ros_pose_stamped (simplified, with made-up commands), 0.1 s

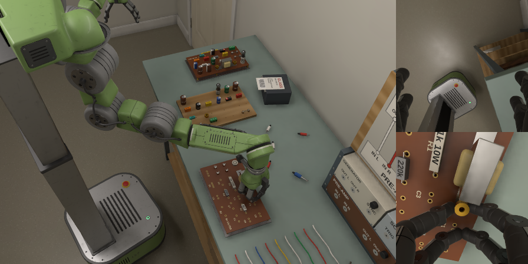R 397 -576 44, 0 -8 -100, 100 4 0, 13, tips 18 -14 146, 18 15 146, -18 5 144, -18 -6 144. L 441 446 191, 0 0 -100, 80 -60 0, 126, tips 18 74 147, 18 -74 147, -18 -74 147, -18 74 147. Base. Camera -102 -962 1124, 36 52 -77, 82 -58 -1
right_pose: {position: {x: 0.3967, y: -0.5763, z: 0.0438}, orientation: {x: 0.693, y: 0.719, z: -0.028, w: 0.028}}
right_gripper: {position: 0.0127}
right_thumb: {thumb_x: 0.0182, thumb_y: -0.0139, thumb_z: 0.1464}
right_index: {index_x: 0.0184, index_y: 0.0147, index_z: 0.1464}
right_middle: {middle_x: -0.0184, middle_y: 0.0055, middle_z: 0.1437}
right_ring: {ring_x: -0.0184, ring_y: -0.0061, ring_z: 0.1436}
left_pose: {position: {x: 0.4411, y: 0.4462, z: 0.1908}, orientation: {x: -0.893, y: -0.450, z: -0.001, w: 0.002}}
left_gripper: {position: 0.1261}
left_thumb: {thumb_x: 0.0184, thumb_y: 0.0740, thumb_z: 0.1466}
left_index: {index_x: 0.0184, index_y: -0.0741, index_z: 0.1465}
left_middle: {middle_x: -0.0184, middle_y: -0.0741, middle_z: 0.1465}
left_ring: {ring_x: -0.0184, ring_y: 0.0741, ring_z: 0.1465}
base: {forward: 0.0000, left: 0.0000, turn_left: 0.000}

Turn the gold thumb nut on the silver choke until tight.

right_pose: {position: {x: 0.3882, y: -0.5740, z: 0.0449}, orientation: {x: 0.851, y: 0.523, z: -0.034, w: 0.020}}
right_gripper: {position: 0.0001}
right_thumb: {thumb_x: 0.0182, thumb_y: -0.0045, thumb_z: 0.1418}
right_index: {index_x: 0.0184, index_y: 0.0009, index_z: 0.1405}
right_middle: {middle_x: -0.0184, middle_y: -0.0026, middle_z: 0.1403}
right_ring: {ring_x: -0.0184, ring_y: 0.0022, ring_z: 0.1402}
left_pose: {position: {x: 0.4408, y: 0.4463, z: 0.1909}, orientation: {x: -0.893, y: -0.450, z: -0.001, w: 0.001}}
base: {forward: 0.0001, left: 0.0000, turn_left: 0.000}
